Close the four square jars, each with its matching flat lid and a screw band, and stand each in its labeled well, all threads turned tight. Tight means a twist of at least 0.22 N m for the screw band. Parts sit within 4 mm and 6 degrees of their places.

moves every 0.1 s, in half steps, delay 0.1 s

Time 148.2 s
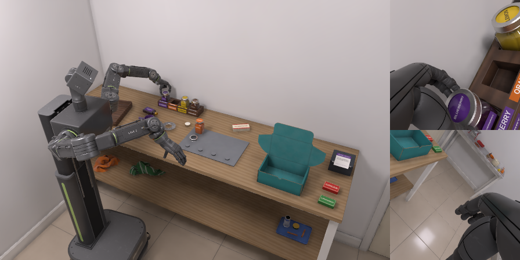C536 R474759550500600500594500466080t513490603i518589604m503590605r489590602l476588586e391709511 L443810793500600500416500446047t512491604i520431605m505431605r492466554l482467549e372740734

L498498499500540500500t501477496i499514499m500513498r500500498l501500498
L499498497500548500500r500500498
L499498497500550500500t500476496r500500498l500500498
L498498495500550500500
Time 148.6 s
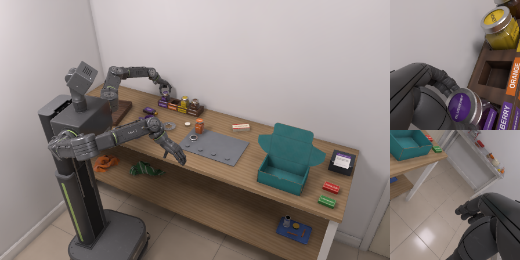C536 R474759550500600500594500466080t513490603i518589604m503590605r489590602l476588586e391709511 L443810793500600500408500461046t515491604i519431606m505433605r492467551l483467546e372746734

L499498493501546498500t495476495i500513498m501510497r500500498l500500498
L499498493501536498500
Lt491476495r500499498l500499499
hold
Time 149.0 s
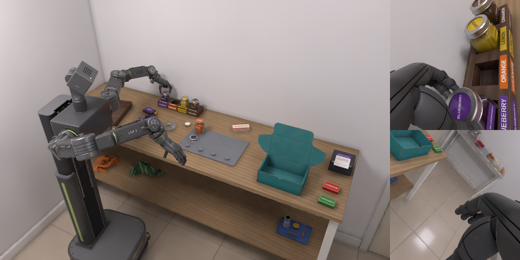C536 R474759550500600500594500466080t513490603i518589604m503590605r489590602l476588586e391709511 L443810794501600500401501484045t519490605i519431605m503433605r492467549l483467544e375752734

Lt488477495m502510498l500499499
hold
Lt486476495r499499499l500499499
Lt488480496i500511499m502509498
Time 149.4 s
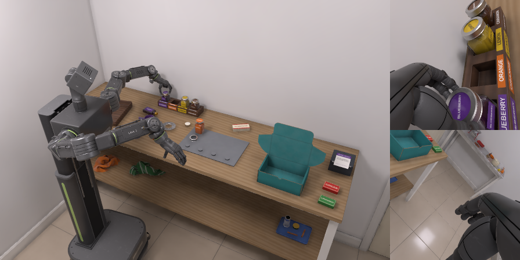C536 R474759550500600500594500466080t513490603i518589604m503590605r489590602l476588586e391709511 L443810794501600500401501487045t519490604i519431605m503433605r492466548l482466543e376752734

L498498495500500500500t495492499i500505500m501504499r500499500
L500498496499496502500t501500500i500499500m501500500r501501501l500501501
L498496495499492502500t501501500m500499500
L498492495500492500500t501501500i500498500m500498500
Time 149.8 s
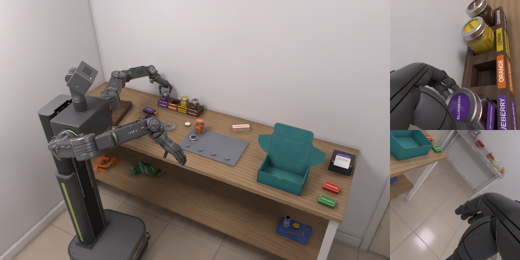C536 R474759550500600500594500466080t513490603i518589604m503590605r489590602l476588586e391709511 L443810793501600500401501486047t518491604i519430605m502432605r492465548l482465543e376752734

L499478491500498500500t500501500i500497500m500498500
L504458486500508500500t500504500i500495500m500496500
L514436462t497505500m501495500r499500503l500500501
L528420434500506500500t495502500i501500500m502497500r499501503l501501504e465444496
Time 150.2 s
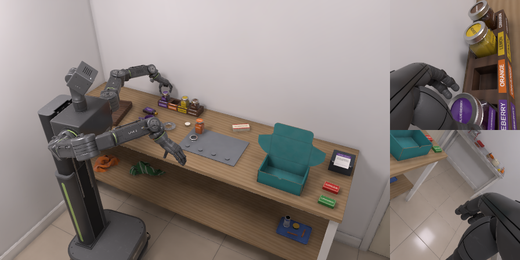C536 R474759550500600500594500466080t513490603i518589604m503590605r489590602l476588586e391709511 L444808792500600500401500484053t519494605i519427605m502429605r493466548l482466544e375750734

L543416403500500500500t495505500i501496500m502494500r499500505e456426492
L553422379500496500500t497504500m502495500l500500502
L560434363498494499500r500499503l500500501
L567444352499492497500r500500502l500500501
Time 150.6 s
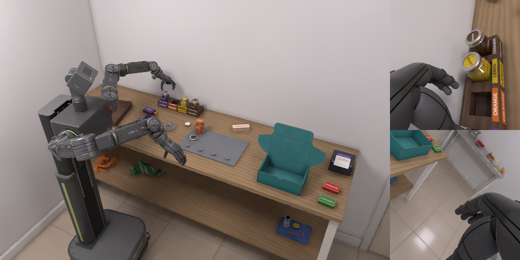C536 R474759550500600500594500466080t513490603i518589604m503590605r489590602l476588586e391709511 L450795778499600501401499486066t514500605i520422606m505422605r491466554l482467547e369740734

L568454349499492497500t499500500
L569462347499492497500l500500501
L568470344498492499500l500500502
L569476342498492499500
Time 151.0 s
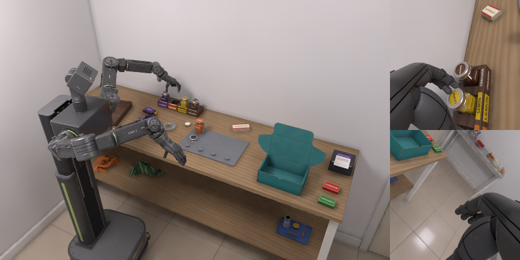C536 R474759550500600500594500466080t513490603i518589604m503590605r489590602l476588586e391709512 L461788755500600501402500481067t513500605i520421605m505421605r492466555l482467549e368728731

L569482342498490499500
L570488343498490499500
L570494343498490499500
L570500345499490497500e584524507
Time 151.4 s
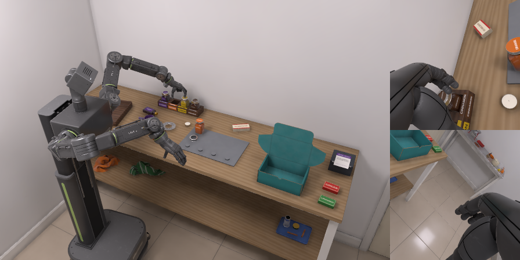C536 R474759550500600500594500466080t513490603i518589604m503590605r489590602l476588586e391709512 L472785731499600501403499476066t513500605i520421605m505421605r491467555l482467550e376719729

L569508347499490497500
L569516347497490497500
L567532352499490497500
L562550357499490497500
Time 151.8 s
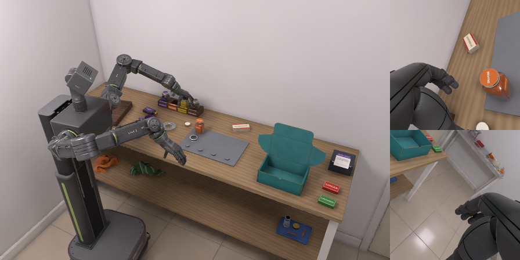C536 R474759550500600500594500466080t513490603i518589604m503590605r489590602l476588586e391709512 L483787708499600501404499471066t513500605i520421605m505421605r491467555l482467550e390724730

L555580375499490497500
L543608397499492497500
L528634427499492497500
L515650454499494497500
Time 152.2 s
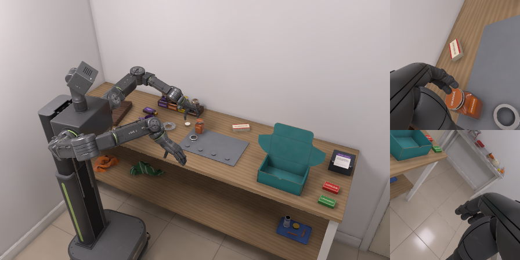C536 R474759550500600500594500466080t513490603i518589604m503590605r489590602l476588586e391709512 L491797690500600500406500467066t513500605i520421605m505421605r491467555l482467550e408743728

L506640476
L500620489500496500500
L497580497
L496544498
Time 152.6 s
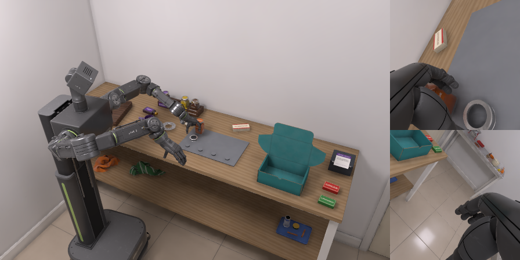C536 R474759550500600500594500466080t513490603i518589604m503590605r489590602l476588586e391709511 L494818685500600500407500464066t513500605i520421605m505421605r491466555l482467550e415756725

hold
hold
hold
hold
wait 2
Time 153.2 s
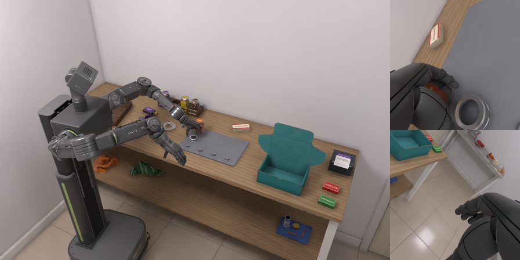C536 R474759550500600500594500466080t513490603i518589604m503590605r489590602l476588586e391709511 L493824684500600500407500463066t513500605i520421605m505421605r491467555l482467550e416759724

L498498499
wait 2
L500512500
L500526500
L500536500
L498534499
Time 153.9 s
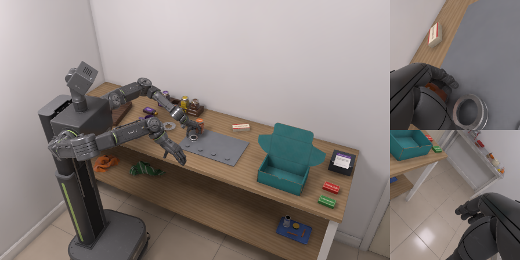C536 R474759550500600500594500466080t513490603i518589604m503590605r489590602l476588586e391709512 L494826685500600500407500464066t513500605i520421605m505421605r491467555l482467550e416760724

L497526501
L496516498t500498500i500502500m500503500
L496510498t500495500i500504500m500505500
Li500504500m500505500
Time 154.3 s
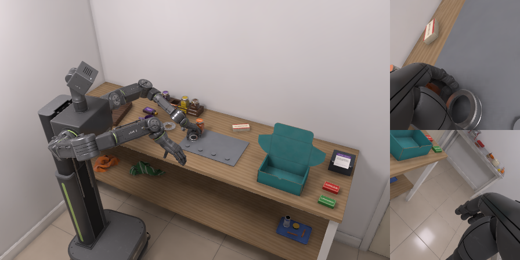C536 R474759550500600500594500466080t513490603i518589604m503590605r489590602l476588586e391709512 L494831685500600500407500464064t513499605i520422605m505423605r491467555l482467550e416762723

Lt500496500i500504500m500505500
L498500499t500496500i500504500m500505500
Lt500496500i500505500m500505500
Lt500496500i500505500m500505500
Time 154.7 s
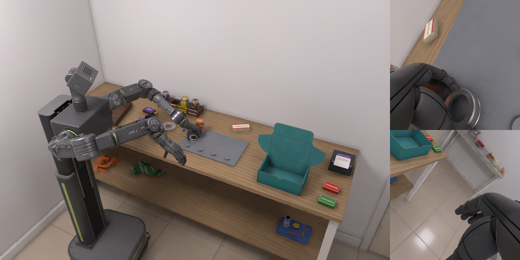C536 R474759550500600500594500466080t513490603i518589604m503590605r489590602l476588586e391709512 L494831685500600500407500464053t513494605i520428605m505429605r491467555l482467550e416763723

Lt500499500i500505500m500502500
Lt500501500i500505500m500499500
Lt500499500i499500500m500501500
Lt500491500i499502500m500504500r500500499l500500499
L498494499t501485499i499504499m500507499r500500498l501500498
